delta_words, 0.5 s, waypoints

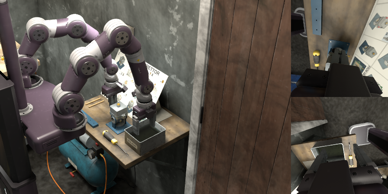R -1 1075 1381, 1 100 0, -77 1 -64, 82. L -164 1146 1662, 1 100 0, 78 -1 63, 8. Base. Camera 1255, 0 55 83, 100 0 0

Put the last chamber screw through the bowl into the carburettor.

R right 0 L down 3 close 1 B500500500
